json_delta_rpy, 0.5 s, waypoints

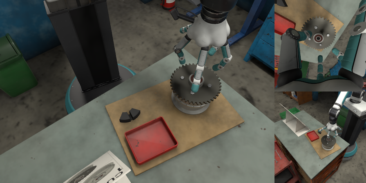R 593 259 203, 0 0 -100, 37 93 0, 82, tips 0 -49 147, 113 -37 129, 28 40 146, -29 40 146, -113 -37 129. Base. Camera 919 -54 674, -53 18 -83, 38 92 -4

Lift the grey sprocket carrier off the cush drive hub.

{"arm": {"position": {"x": 8.9, "y": -1.4, "z": -36.7}, "grip": 0.42, "thumb": {"thumb_x": 0.0, "thumb_y": 9.2, "thumb_z": 0.0}, "index": {"index_x": 0.2, "index_y": 0.0, "index_z": 0.4}, "middle": {"middle_x": -5.1, "middle_y": -7.1, "middle_z": 0.0}, "ring": {"ring_x": 5.1, "ring_y": -7.0, "ring_z": 0.0}, "little": {"little_x": -0.2, "little_y": 0.0, "little_z": 0.4}}}
